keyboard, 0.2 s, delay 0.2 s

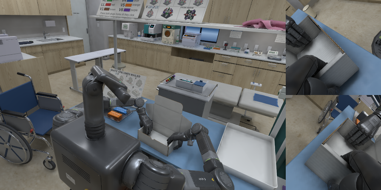R 231 764 786, -8 100 5, -86 -10 51, 13, tips 16 44 121, 21 73 125, 4 72 124, -13 70 121, -27 74 109. L 39 770 933, -7 100 5, -67 -8 74, 3, tips 16 -43 123, 22 -62 124, 4 -60 124, -12 -57 121, -27 -61 109. Base. Camera 788, 2 45 89, 100 -4 0

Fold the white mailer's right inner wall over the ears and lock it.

R> r1 s1 x13 L> x3
